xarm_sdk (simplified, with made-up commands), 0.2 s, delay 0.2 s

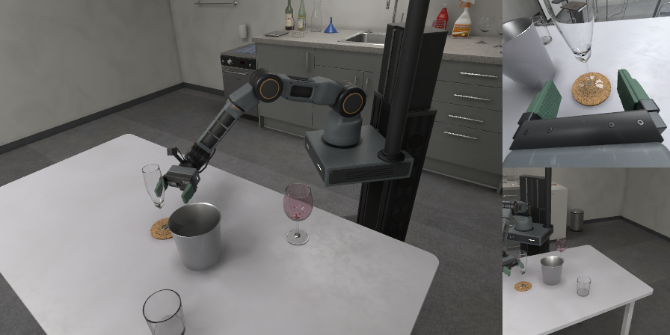R 696 248 840, 43 87 -23, 90 -44 1, 88. Camera 501 1118 1433, -6 -85 -52, -99 11 -6
arm.set_servo_cartesian([695.8, 248.3, 839.5, 178.5, -76.9, 65.2])
arm.set_gripper_position(797)

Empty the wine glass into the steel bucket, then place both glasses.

arm.set_servo_cartesian([683.4, 222.1, 867.6, 178.8, -76.8, 65.3])
arm.set_gripper_position(847)
